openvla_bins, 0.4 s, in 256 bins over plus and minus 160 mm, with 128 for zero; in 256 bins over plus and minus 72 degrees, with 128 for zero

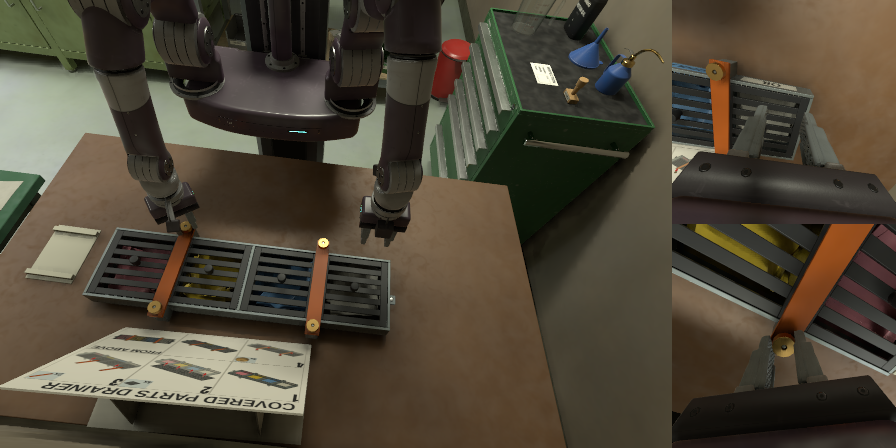R -372 4 837, -8 53 85, -84 42 -34, 27. L 89 31 764, -8 53 85, 99 11 3, 42. Base. Camera 812, 8 -53 -85

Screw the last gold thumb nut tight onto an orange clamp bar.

128 128 127 128 132 134 46 128 128 128 128 128 128 115 128 128 128
